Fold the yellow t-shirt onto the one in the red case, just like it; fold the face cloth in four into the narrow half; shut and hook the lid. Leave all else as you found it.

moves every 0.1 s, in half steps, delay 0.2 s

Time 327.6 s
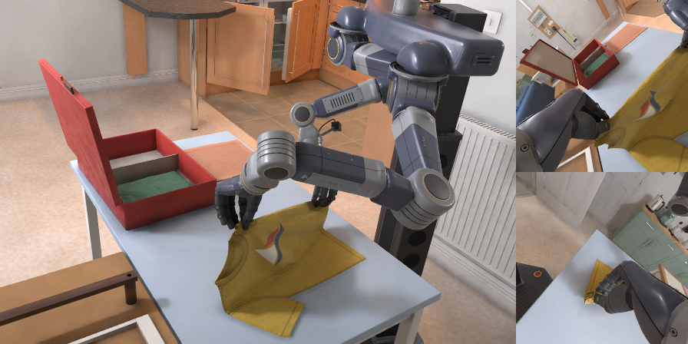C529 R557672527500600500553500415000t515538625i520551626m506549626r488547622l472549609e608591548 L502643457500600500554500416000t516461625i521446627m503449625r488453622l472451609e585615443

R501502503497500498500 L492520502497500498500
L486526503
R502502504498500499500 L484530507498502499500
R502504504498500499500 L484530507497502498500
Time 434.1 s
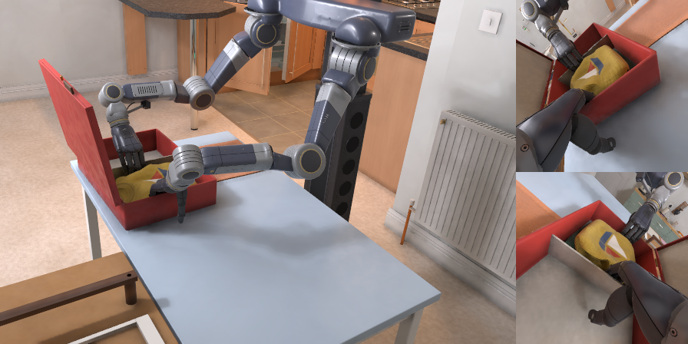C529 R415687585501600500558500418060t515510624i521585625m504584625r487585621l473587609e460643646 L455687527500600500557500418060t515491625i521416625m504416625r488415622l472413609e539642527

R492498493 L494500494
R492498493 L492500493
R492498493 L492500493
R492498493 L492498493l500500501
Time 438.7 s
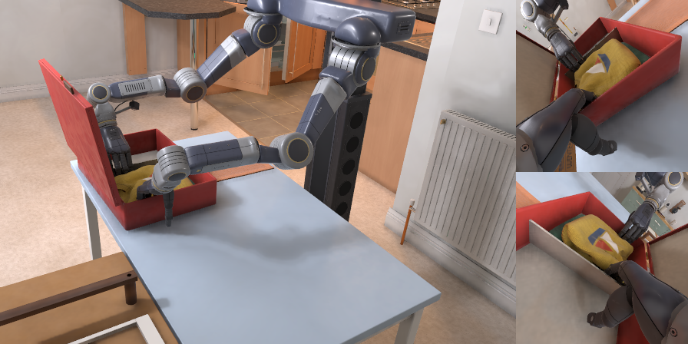C529 R408685580500600500557500418070t515504624i521589626m504589625r487589621l473590609e454635640 L448685523500600500557500418070t515496625i521411625m504410625r488410622l472410609e532635525

R510498506
L508500502
Rl499502499 L504500500l500496498
Rl499503499
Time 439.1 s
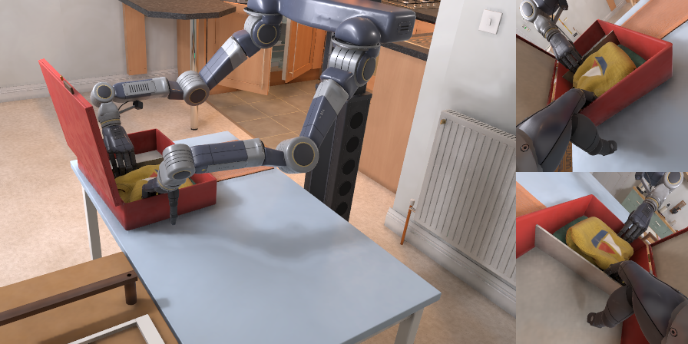C529 R410685581500600500557500418070t515504624i521589626m504589625r487589621l473590609e455637642 L450685524500600500557500418070t515496625i521411625m504410625r488410622l472410609e535637525

Ll500496498
Ll499496498
Rt500502500i500498500m500497500r500497500l500497501 Lt500498500i500503500m500502500r500502500l499498499
Rt500505500i500496500m500495500r500495500l500495501 Lt500496500i500505500m500505500r500505500l499500500
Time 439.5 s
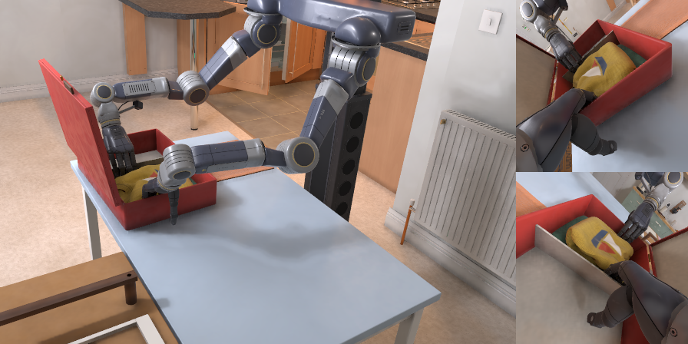C529 R409685581500600500557500418070t515504624i521589626m504589625r487589621l472592608e455637642 L450685524500600500557500418070t515496625i521411625m504410625r488410622l473409608e535637525

Ri500496500l500495501 L503500499t500496500
R502496501t500506500m500499500r500495500l500501500 L504498498t500498500i500501500m500501500r500506500
R501496503t501515499i500493500m500496500r500495500l500503499 L504498498503500499500t500491500i500505500m500502500r500506500l501500500
R501496503t501520498i500489499m500494499l500503499 Lt501484499i500509500m500504500
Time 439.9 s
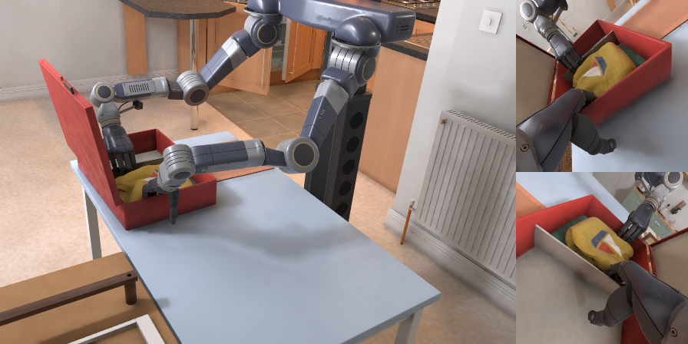C529 R410685581500600500557500418060t515510624i521585626m504585625r487583621l473587610e455637642 L450685524500600500557500418062t515492625i521415625m504414625r488417622l472410609e535637525

R502494501t500496500i500501500m500499500r500502500l499500500 L503496499r500503500
R502490501m500502500r500504500 L503492499t500506500i500496500m500499500r500496500l499503500
R501484503m500503501l499499500 L503488499i500493500m500498500
R503480502t500495500m500502500r500501500l499501499 L501478498i500493500l499503500
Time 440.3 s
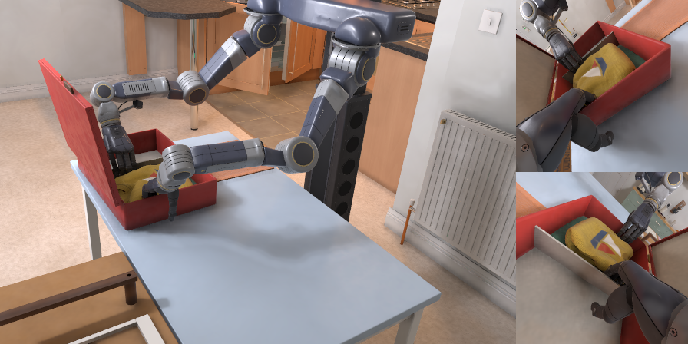C529 R409684581500600500557500418054t515514624i521583626m504583625r487584621l472587610e455637642 L451685524501600501557500418045t516480624i521421625m504418625r488420622l473410609e534637525

R503474502l500501498 L502470497i500498500l500502500
R503468499e489488503 L504466498l499499499
R503462499l499504498 L503462499l499498498
R503460502l500501500 L502460501l499496497
